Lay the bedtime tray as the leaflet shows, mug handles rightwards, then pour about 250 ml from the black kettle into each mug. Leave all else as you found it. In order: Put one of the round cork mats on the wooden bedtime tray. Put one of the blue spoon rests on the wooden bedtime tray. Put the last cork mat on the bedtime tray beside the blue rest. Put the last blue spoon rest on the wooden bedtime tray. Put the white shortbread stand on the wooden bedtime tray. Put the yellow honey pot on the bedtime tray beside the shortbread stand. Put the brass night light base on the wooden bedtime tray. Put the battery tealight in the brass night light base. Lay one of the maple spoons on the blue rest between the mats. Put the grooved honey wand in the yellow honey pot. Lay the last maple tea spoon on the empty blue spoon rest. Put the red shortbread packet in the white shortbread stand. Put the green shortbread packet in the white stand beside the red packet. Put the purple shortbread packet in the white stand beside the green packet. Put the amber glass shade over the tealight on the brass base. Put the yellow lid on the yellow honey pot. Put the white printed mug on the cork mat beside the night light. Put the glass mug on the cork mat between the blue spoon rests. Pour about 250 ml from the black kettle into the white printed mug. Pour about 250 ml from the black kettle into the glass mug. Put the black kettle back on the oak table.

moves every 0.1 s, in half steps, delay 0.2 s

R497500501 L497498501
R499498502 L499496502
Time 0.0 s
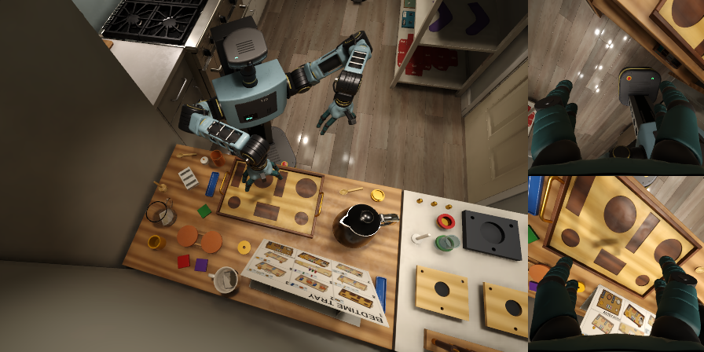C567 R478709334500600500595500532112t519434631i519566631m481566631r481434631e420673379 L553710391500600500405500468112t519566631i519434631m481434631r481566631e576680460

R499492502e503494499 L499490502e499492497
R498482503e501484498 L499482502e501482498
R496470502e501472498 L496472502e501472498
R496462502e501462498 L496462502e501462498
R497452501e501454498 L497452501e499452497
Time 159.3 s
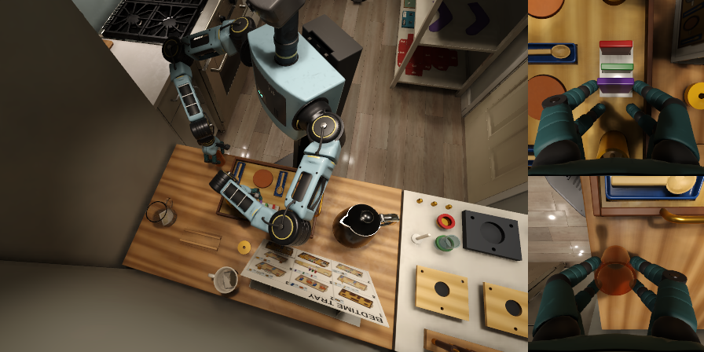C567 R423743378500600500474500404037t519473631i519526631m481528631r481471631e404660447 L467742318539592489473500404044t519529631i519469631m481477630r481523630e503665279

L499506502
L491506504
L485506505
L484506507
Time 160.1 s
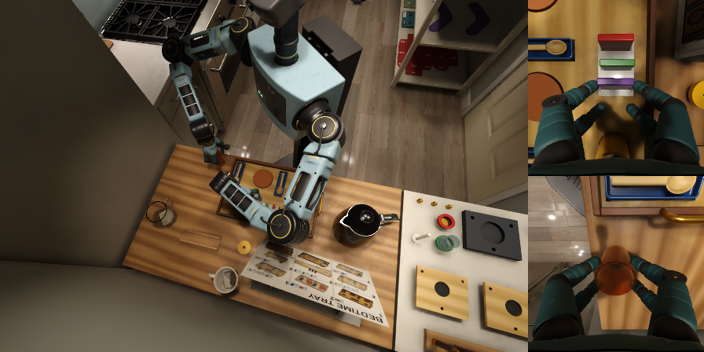C567 R423743378500600500474500404037t519473631i519526631m481528631r481471631e404660447 L465744319539592489473500404044t519529631i519469631m481477630r481523630e500667281

Ri501497500m501495499r501505499
Ri501496499m501495499r501506499
hold
hold
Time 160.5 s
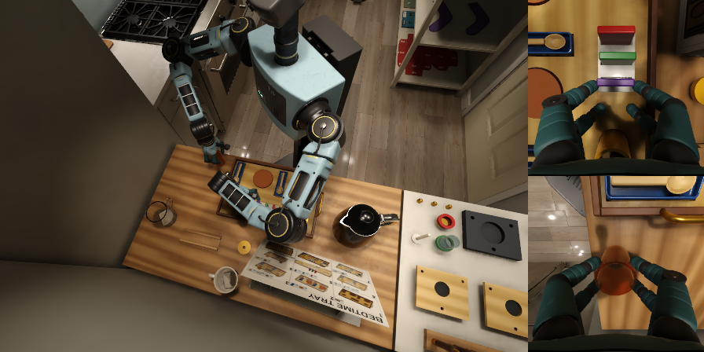C567 R423743378500600500474500404037t519473631i519526631m481528631r481471631e404660447 L464745319539592489473500404044t519529631i519469631m481477630r481523630e499667281

Rt500505499i501492498m501490498r501510498 Lt500498499i500504499
Rt500508498i501488497m501486496r501514496 L502496501t499500500i500499500
Ri501487497m501486496r501515496 Lt500502500i500498500m500498500r500502500
R502496501i501488497m501486496r501515496 L502492501t500504500i500496500m500495500r500505500
R502478501i501488497r501514497 L502480501t500509500i500492500m500488501r500512501
R498454499t499507499i501488497r501514497 L502464504t500506500i500493500m500489501r500512501
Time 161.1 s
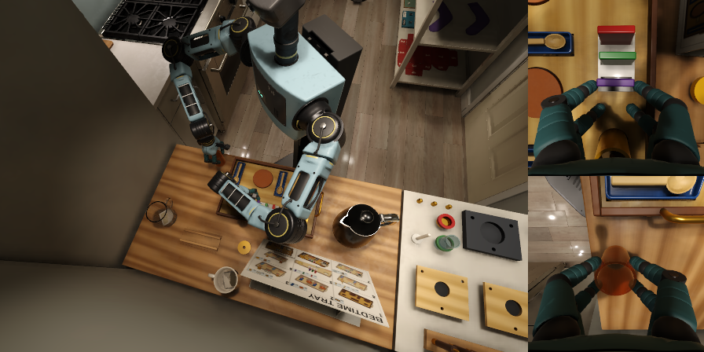C567 R423743378500600500474500404035t519474630i519525631m481527631r481472631e404660447 L464745319538592489473500404048t518531631i519467631m481476630r481524630e499667281

R492424497i501488497m501486497r501514497 L508446514i500498500m500491501
R483400497 L514436527
R480388495t500509498i501486496m501484495r501517495e493442515 L526432554
R478388494t500510497i501484495m501482494r501519494 L534434575t500499500
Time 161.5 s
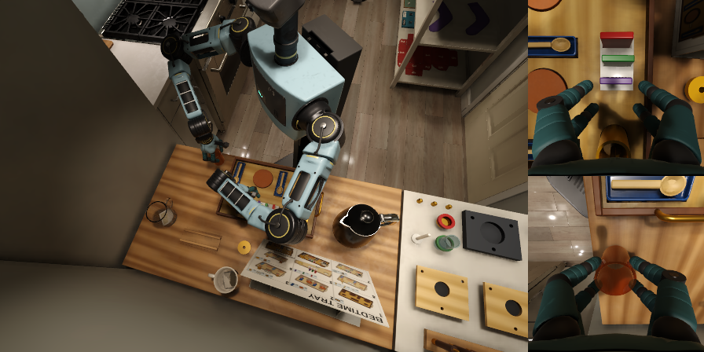C567 R422735378500600500474500404035t519474631i519525631m481527631r481472631e403656449 L465739320538592489473500404060t518537631i519462631m481465631r481535631e500664280

R482408496t500511497i501482495m501480494r501520494 L538442587
R486430496i501482494m501480494r501520494 L537450584
R492458497i501482494m501480494r501520494 L533460568
Ri501482495m501480494r501520494 L523472550
